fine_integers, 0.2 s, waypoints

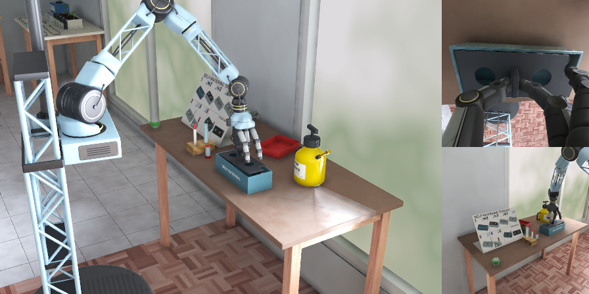R 698 18 905, 1 -12 -99, 19 -98 11, 5, tips 0 -16 175, 30 94 176, 0 12 177, -30 94 176. Base. Camera -65 -1912 1855, 30 86 -41, 94 -33 0
69797,1837,90459,30123,2857,-52,511,0,-1630,17550,3034,9393,17598,0,1211,17741,-3034,9414,17589,0,0,0

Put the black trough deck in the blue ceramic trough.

69808,1851,89744,30120,2853,-51,0,0,568,16453,3034,9400,17591,0,-2026,16026,-3034,9421,17582,0,0,0
